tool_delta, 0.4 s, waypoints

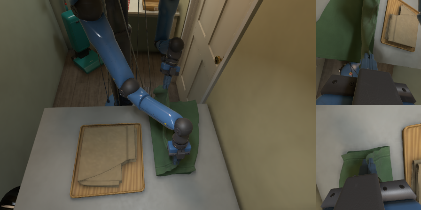R 172 820 250, 4 95 -31, -99 0 -12, 5. L 119 732 629, -14 83 -54, -96 -25 -12, 2. Base. Camera 937, 9 82 56, 99 -10 0

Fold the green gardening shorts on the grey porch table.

R500502500500500500497 L500502500500500500498 B529552499
